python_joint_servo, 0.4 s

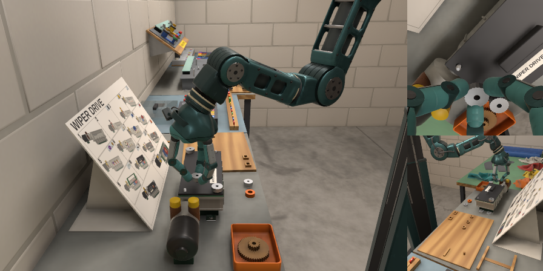R joints -50 15 98 -9 -74 -166, 377 328 981, -1 0 -100, -81 -58 1, 19, tips 0 -17 152, 16 9 152, -16 9 153. Torso joints 832. Base. Camera 124 873 1329, 36 -85 -39, -92 -39 -2
arm.servo_j([-0.871, 0.256, 1.707, -0.161, -1.294, -2.900])
arm.gripper.move(0.019)
arm.move_thumb(0.000, -0.017, 0.152)
arm.move_index(0.016, 0.009, 0.152)
arm.move_middle(-0.016, 0.009, 0.153)
torso.move(0.832)
base.move(0.000, 0.000, 0.000)

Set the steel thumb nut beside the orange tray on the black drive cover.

arm.servo_j([-0.845, 0.319, 1.564, -0.150, -1.204, -2.912])
arm.gripper.move(0.004)
arm.move_thumb(0.000, -0.006, 0.147)
arm.move_index(-0.003, 0.002, 0.143)
arm.move_middle(0.004, -0.001, 0.142)
